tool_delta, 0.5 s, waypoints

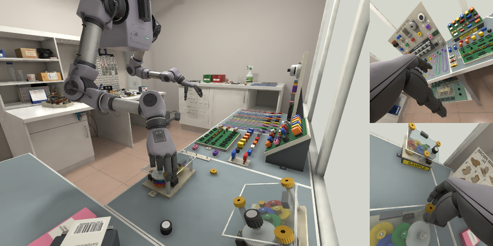R -55 304 437, -1 100 0, 36 0 -93, 29, tips 16 25 124, 22 68 125, 5 68 125, -12 43 56, -28 40 51. L 57 201 1205, 23 97 -5, -95 24 22, 96, tips 15 12 123, 26 -105 124, 5 -106 125, -16 -106 122, -40 -102 103. Base. Camera 391, 0 31 95, 100 1 0

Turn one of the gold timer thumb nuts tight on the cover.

R498498500500500384501t499500501i500500500m500500500r500497509l501497507 L500500500500500500500 B500500500
